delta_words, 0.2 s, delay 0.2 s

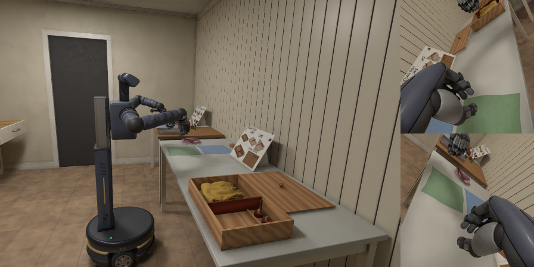R -110 352 1621, 9 96 26, 0 -26 97, 14, tips 15 32 125, 21 61 125, 4 61 125, -13 62 122, -27 64 109. L -253 383 2017, 23 96 -14, -62 26 74, 15, tips 15 -32 124, 21 -62 125, 4 -62 125, -12 -62 122, -27 -64 109. Base. Camera 605, 1 21 98, 100 -4 0

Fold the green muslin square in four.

R right 3 down 5 away 10 cw 1 open 9t500493500i500507500m500507500r500507500l500506500 L right 6 down 4 away 5 ccw 1 tipleft 1 open 9t500507500i500493500m500493500r500493500l500493500 B500500500
